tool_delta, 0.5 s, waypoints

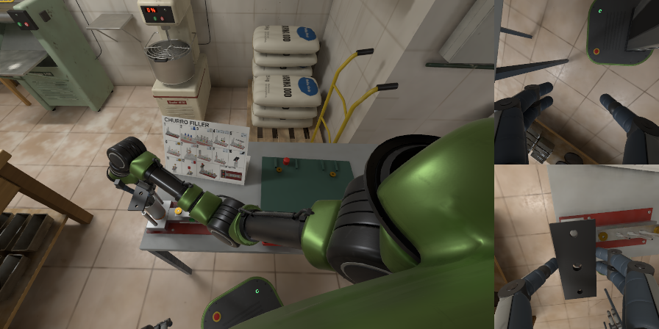R -389 670 357, 5 100 0, 100 -5 -3, 50, tips 0 -34 145, 12 33 146, -12 34 146. L -240 839 -79, -11 96 25, 38 27 -88, 70, tips 0 44 145, 12 -43 147, -12 -43 147. Base. Head -28 54. Camera 1731, 0 81 58, 100 0 0

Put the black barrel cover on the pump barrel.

R500500508500500500485t500522494i500482496m500482496 L501500500500500500501t500500500i500500500m500500500
